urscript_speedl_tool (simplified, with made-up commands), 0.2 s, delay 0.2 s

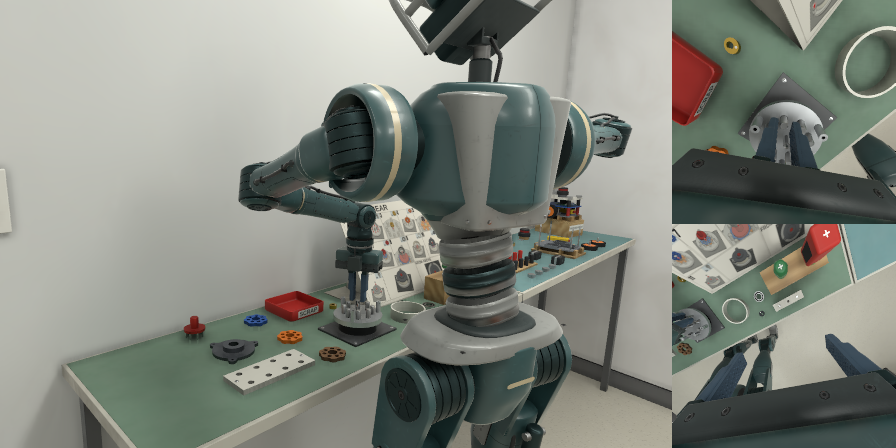R 378 178 1286, 1 100 0, 87 0 50, 110. L 66 426 1178, 0 100 -1, 94 0 -35, 18. Base. Camera 503, 0 20 98, 100 -2 0

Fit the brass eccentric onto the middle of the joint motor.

right: speedl(in_tool([0.000, 0.000, 0.000, 0.00, 0.00, 0.00]), a=5)
right: rq_move(0)
left: speedl(in_tool([0.101, -0.154, 0.051, 0.05, 0.01, 0.61]), a=5)
left: rq_move(163)
set_base([0.000, 0.000, 0.00])
